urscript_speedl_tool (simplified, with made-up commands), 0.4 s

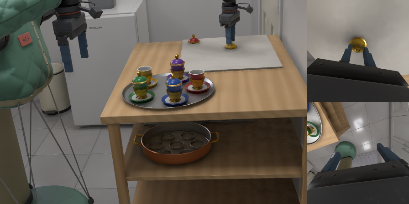R -242 352 1138, 0 100 0, -20 0 -98, 110. L 291 549 1876, 0 100 0, -52 0 -86, 34. Base. Camera 594, -4 40 92, 100 9 0

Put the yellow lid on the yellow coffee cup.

right: speedl(in_tool([0.000, 0.000, 0.000, 0.00, 0.00, 0.00]), a=5)
right: rq_move(0)
left: speedl(in_tool([0.001, 0.001, 0.000, 0.00, 0.00, 0.00]), a=5)
left: rq_move(255)
set_base([0.000, 0.000, 0.000])
